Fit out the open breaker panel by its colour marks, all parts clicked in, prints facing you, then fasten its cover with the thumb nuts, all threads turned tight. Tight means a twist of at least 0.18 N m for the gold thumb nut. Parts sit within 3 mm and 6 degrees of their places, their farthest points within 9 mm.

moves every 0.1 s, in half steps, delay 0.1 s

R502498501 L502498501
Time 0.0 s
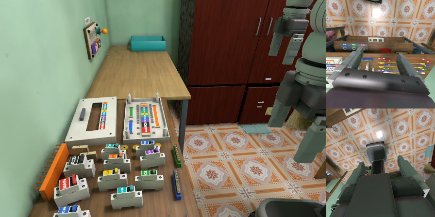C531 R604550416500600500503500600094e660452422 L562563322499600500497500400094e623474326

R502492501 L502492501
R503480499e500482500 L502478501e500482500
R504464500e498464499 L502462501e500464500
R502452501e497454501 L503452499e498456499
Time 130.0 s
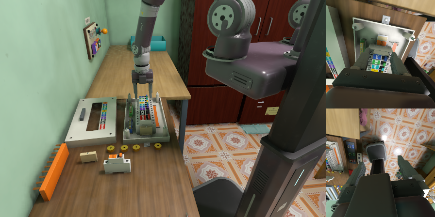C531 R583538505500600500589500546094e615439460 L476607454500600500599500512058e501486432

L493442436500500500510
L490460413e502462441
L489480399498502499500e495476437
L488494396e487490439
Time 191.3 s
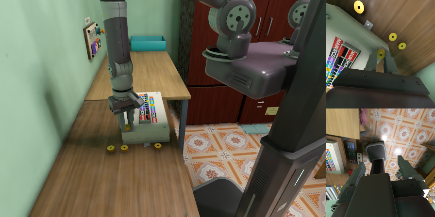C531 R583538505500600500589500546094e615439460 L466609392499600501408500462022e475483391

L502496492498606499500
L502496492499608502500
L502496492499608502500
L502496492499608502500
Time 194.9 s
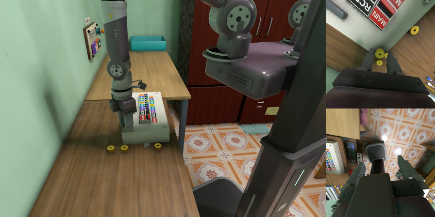C531 R583538505500600500589500546094e615439460 L466609391500600500573500432037e476483391

Re499500502 L503498499498396499500e507502500
L501498498498394499500
L503498499497394501500
L503498499497394501500
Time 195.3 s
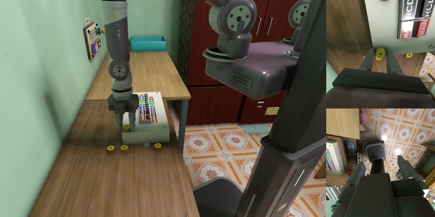C531 R583538505500600500589500546094e615439460 L466609391500600500600500504037e476483391

L502498501498396499500
L500498500498394499500
L501498498497394501500
L503498499499402502500
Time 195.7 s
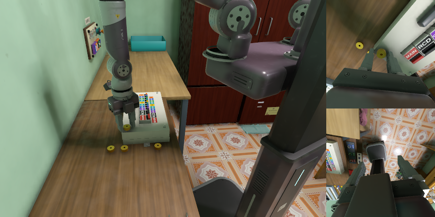C531 R583538505500600500589500546094e615439460 L466609391501600500568500574037e474483391

L503498499500440500500
L503496499500478500500
L503498499
hold
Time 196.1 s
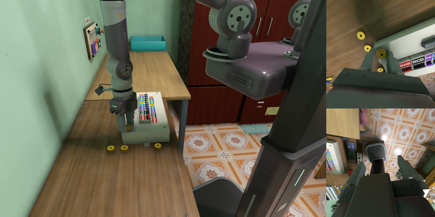C531 R583538505500600500589500546094e615439460 L466609391500600500545500589037e474483391

hold
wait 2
L504498500
hold
hold
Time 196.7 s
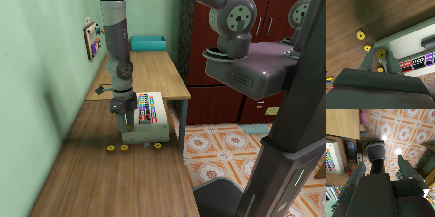C531 R583538505500600500589500546094e615439460 L466609391500600500545500589037e475483391

L503498499500500500462
hold
hold
hold
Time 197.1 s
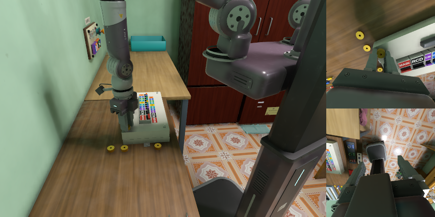C531 R583538505500600500589500546094e615439460 L466609391501600500545499589022e474483391

L500498496499508502500
L500498496501544503500
L500498496502582501500
L500498496502602501500
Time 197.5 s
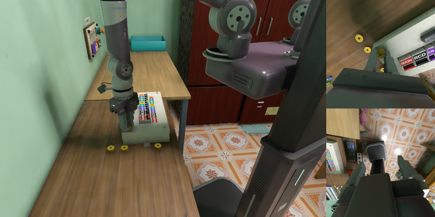C531 R583538505500600500589500546094e615439460 L466609391500600501570499571022e475483391

L502498497500608500500
L502498497502608501500
L503498499502608501500
L504498498502608501500
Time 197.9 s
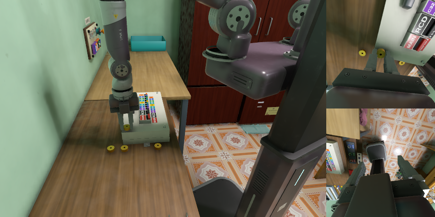C531 R583538505500600500589500546094e615439460 L466609391500600500600500501022e475483391

L504498498500608500500
L504498498500606500500
L505496499500606500500
L506496497500608500500
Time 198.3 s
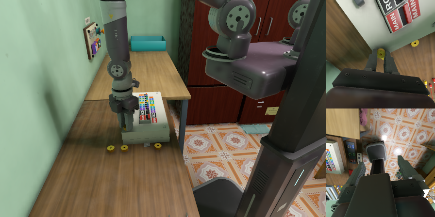C531 R583538505500600500589500546094e615439460 L465609391500600500572500430022e475483391

L506496497500608500500
L506496497501606498500
L507496495501608498500
L507496495501608498500
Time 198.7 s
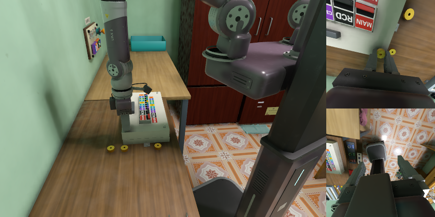C531 R583538505500600500589500546094e615439460 L465609392500600500501500400022e475483392

L507496495501608498500
L508496493500606500500
L507496492500606500500
L507496492500606500500
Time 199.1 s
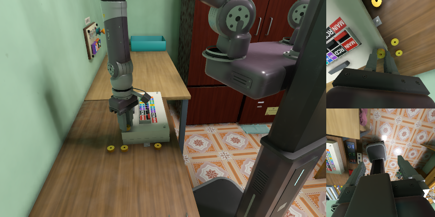C531 R583538505500600500589500546094e615439460 L465609392499600500430500428022e476483391

L507496492498608499500
L505496491498608499500
L505496491498608499500
L505496491498606499500
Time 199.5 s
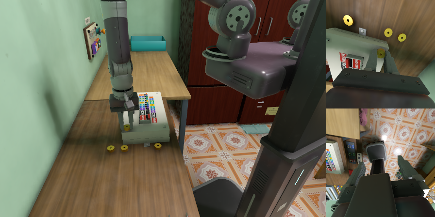C531 R583538505500600500589500546094e615439460 L466609392500600501400500499022e475483391

L503496490499606502500
L503496490499606502500
L503496490499608502500
L502496492499608502500
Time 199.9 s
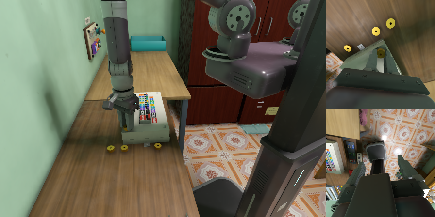C531 R583538505500600500589500546094e615439460 L466609392500600501429499570022e475483391

L502496492499598502500
L501496491499564502500
hold
hold
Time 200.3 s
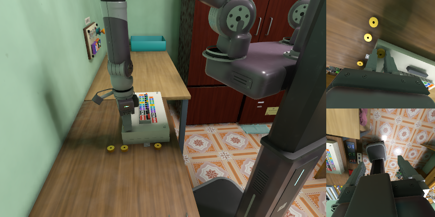C531 R583538505500600500589500546094e615439460 L466609392500600501469499595022e475483391

hold
L501496494499500502515
hold
hold
hold
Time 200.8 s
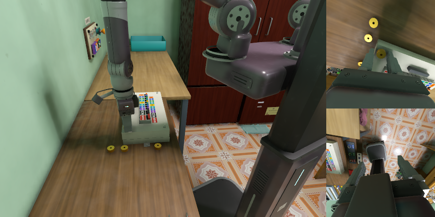C531 R583538505500600500589500546094e615439460 L466609391500600501469499595037e476483391

L502498501498476499500
L502498501498434499500
L502498501500406500500
L501498498499396502500
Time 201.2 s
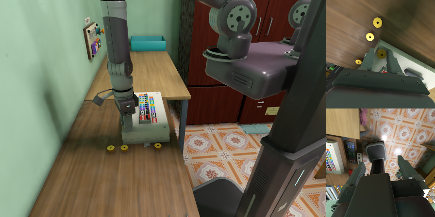C531 R583538505500600500589500546094e615439460 L466609391500600500441500581037e475483391

L502498497497394501500
L503498499498394499500
L504498500500394500500
L503498499500394500500
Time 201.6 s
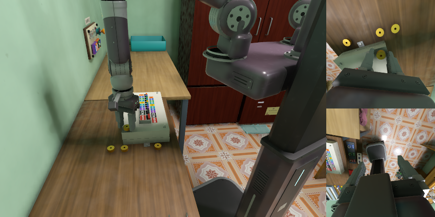C531 R583538505500600500589500546094e615439460 L466609391500600500401500516037e475483391

L503498499500394500500
L504498500498396499500
L503498499497396501500
L503498499497394501500
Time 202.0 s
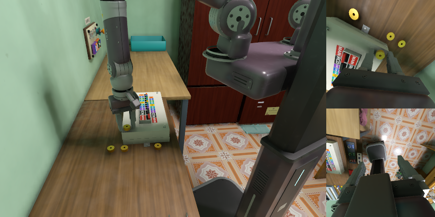C531 R583538505500600500589500546094e615439460 L466609391500600500419500441037e475483391

L503498499500396500500
L503498499500396500500
L503500499500394500500
L503498499499394502500
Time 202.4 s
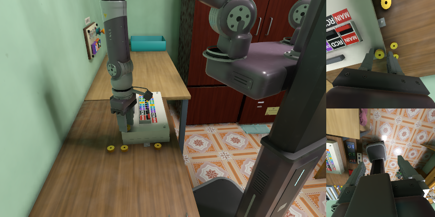C531 R583538505500600500589500546094e615439460 L466609391500600500484500401037e475483391

L504498500499396502500
L504498500500396500500
L504498500498394499500
L503498499498394499500
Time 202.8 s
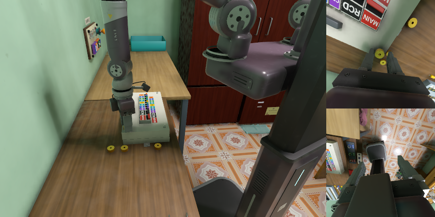C531 R583538505500600500589500546094e615439460 L466609391500600500559500419037e476483391

Re499500502 L503498499499396502500e507502500
L503498499497396501500
Re498500499 L501498498498394499500e504500500
L501498498498394499500
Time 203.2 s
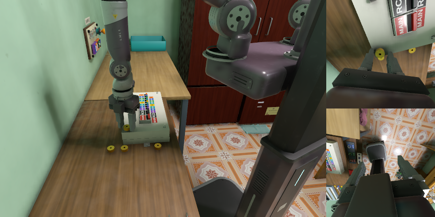C531 R583538505500600500589500546094e615439460 L466609391500600500599500484037e476483391

L500496500497396501500
L502498501497396501500
L503498499498394499500
L503498499500394500500
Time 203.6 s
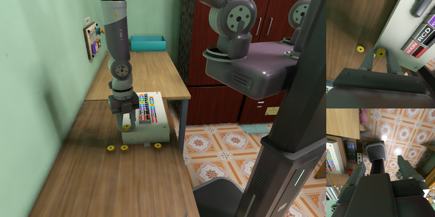C531 R583538505500600500589500546094e615439460 L466609391500600500581500559037e475483391

L503498499500418500500
L503498499499460502500
hold
hold
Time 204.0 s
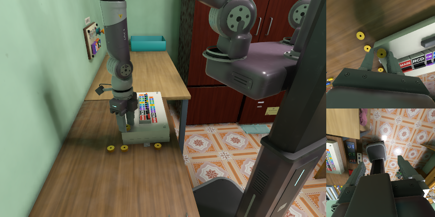C531 R583538505500600500589500546094e615439460 L466609391500600500544500590037e475483391

hold
L503498499500502500462
hold
L501498498
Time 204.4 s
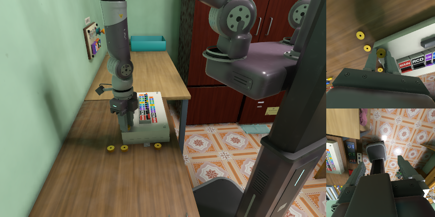C531 R583538505500600500589500546094e615439460 L466609391500600500545499589022e475483391

hold
hold
hold
L500498496500546500500
L500498496502592501500
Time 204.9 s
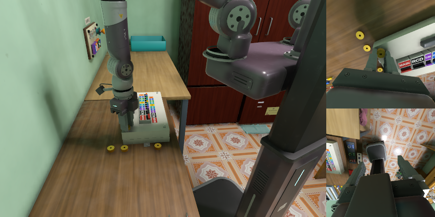C531 R583538505500600500589500546094e615439460 L466609391500600500548499588022e475483391

L499498497502610501500
L501498498502612501500
L501498498502614501500
L501498498502612501500
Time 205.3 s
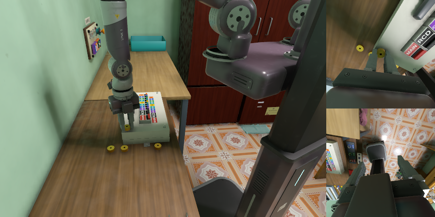C531 R583538505500600500589500546094e615439460 L466609391500600500596500526022e475483391

L504498498500610500500
L504498498500610500500
L505496499501612498500
L505496499501612498500
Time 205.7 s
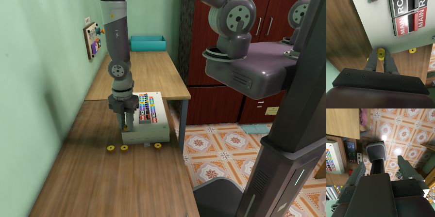C531 R583538505500600500589500546094e615439460 L466609391500600500585500447022e476483391

L506496497501610498500
L506496497501610498500
L506496497503612499500
L507496495502610501500
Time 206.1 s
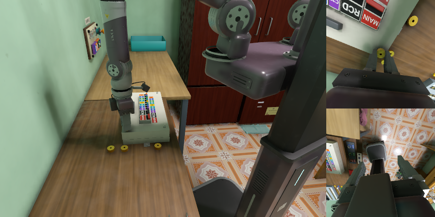C531 R583538505500600500589500546094e615439460 L465609392500600500508500400022e475483391

L507496495500610500500
L508496493498612499500
L506496494498614499500
L500496496500606500500
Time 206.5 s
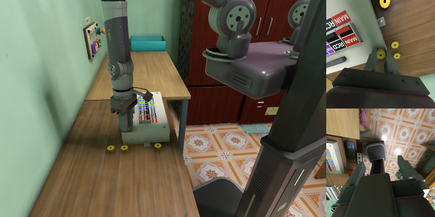C531 R583538505500600500589500546094e615439460 L466609391500600500434500425025e475483391

L499498497500568500500
L501498498497526501500
L500498500
L500498500500502500500
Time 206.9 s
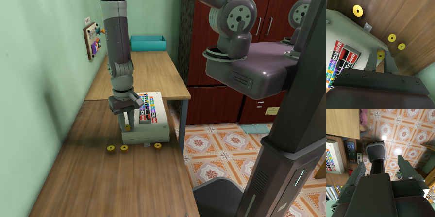C531 R583538505500600500589500546094e615439460 L466609391500600500415500448023e476483391

hold
hold
hold
L500498500502536501500
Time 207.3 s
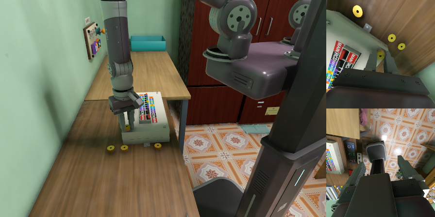C531 R583538505500600500589500546094e615439460 L466609391500600500415500448023e475483391

L500498500502566501500
L500498500500552500500
hold
L503498499
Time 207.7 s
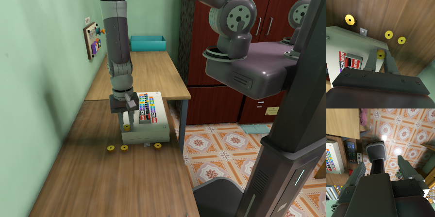C531 R583538505500600500589500546094e615439460 L466609391500600500403500476024e475483391

hold
hold
L503498499500502500514
hold
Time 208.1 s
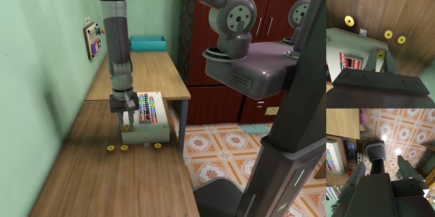C531 R583538505500600500589500546094e615439460 L466609391500600500403500477024e475483391

hold
hold
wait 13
Le504500498
Le521502500
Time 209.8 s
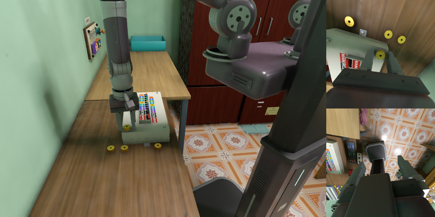C531 R583538505500600500589500546094e615439460 L466609391500600500403500477038e475483391

Le532504500
Le546508501
L503488499500496500500e505492499
Re499498502 L502470497500488500500e564484500
L500460496500478500500
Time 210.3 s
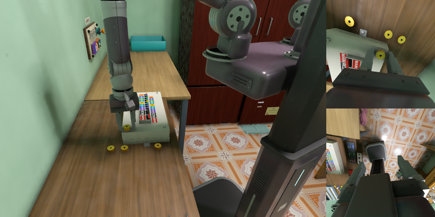C531 R583537505500600500589500546094e615438460 L466608390500600499403499476038e477481391

L510458503505466499500
L511460509507458500500
L506474501504458500500
L501486494501460498497
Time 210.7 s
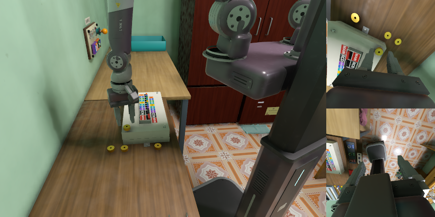C531 R583538505500600500589500546094e615439460 L466601390499600500411499454038e485477391

L500492493500460500500
L500494493500462500500
L502494492500462500500
L502494492500462500500
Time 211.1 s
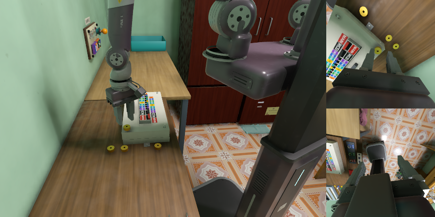C531 R583538505500600500589500546094e615439460 L465600388500600500428500431035e486476389

L503496495500462500500
L501498494500462500500
L501498494498462499500
L501498494498462499500
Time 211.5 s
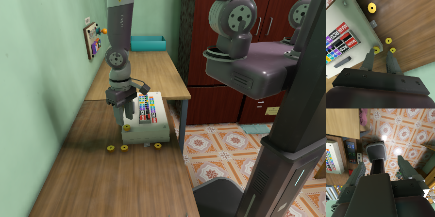C531 R583538505500600500589500546094e615439460 L465599387500600500450500413035e486476389

L501498494500464500500
L502500492499464502500
L502500492499462502500
L501500494500462500500
